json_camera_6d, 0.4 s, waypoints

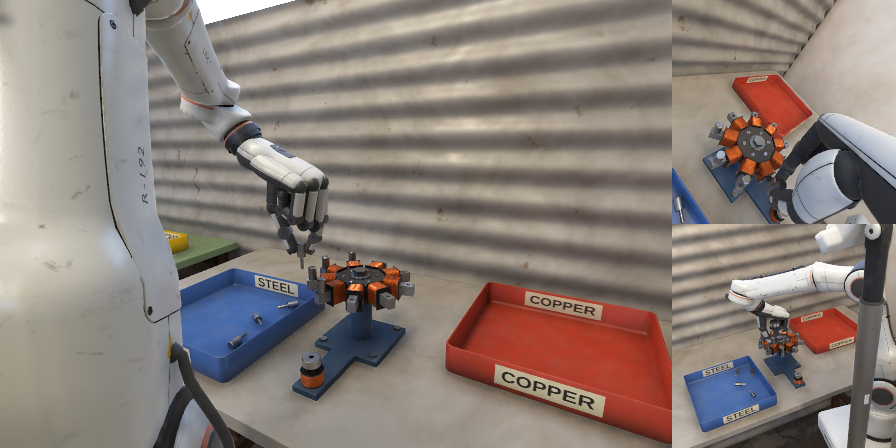R -63 35 672, 4 97 24, 98 1 -22, 1, tips 21 51 177, 23 82 178, 10 64 89, -14 60 80, -31 59 72. Base. Camera 414, -3 -97 -24
{"arm": {"position": [-0.063, 0.035, 0.672], "rotation": [0.216, -0.245, 0.945, 0.975, 0.012, -0.220], "gripper": 0.001, "thumb": [0.021, 0.051, 0.177], "index": [0.023, 0.082, 0.178], "middle": [0.010, 0.064, 0.089], "ring": [-0.014, 0.060, 0.080], "little": [-0.031, 0.059, 0.072]}, "base": [0.000, 0.000, 0.000]}

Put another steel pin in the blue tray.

{"arm": {"position": [-0.139, 0.059, 0.728], "rotation": [0.213, -0.245, 0.946, 0.976, 0.021, -0.215], "gripper": 0.000, "thumb": [0.025, 0.078, 0.167], "index": [0.028, 0.054, 0.167], "middle": [0.010, 0.064, 0.089], "ring": [-0.015, 0.061, 0.079], "little": [-0.030, 0.059, 0.072]}, "base": [0.000, 0.000, 0.000]}
